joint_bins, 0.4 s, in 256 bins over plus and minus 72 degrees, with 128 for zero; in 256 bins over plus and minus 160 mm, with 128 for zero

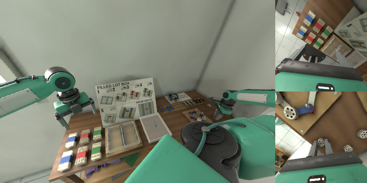R joints 68 130 -108 88 108 -57 -79, 36 -823 17, 0 0 -100, 50 -87 0, 25. L joints 99 11 -84 98 99 -96 88, 497 -64 235, 0 0 -100, 0 -100 0, 110. Torso joints 540. Base. Camera 116 -63 588, 59 -56 -58, -69 -73 0

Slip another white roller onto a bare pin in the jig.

125 131 134 130 129 124 129 0 128 128 128 128 128 128 128 255 128 128 128 128
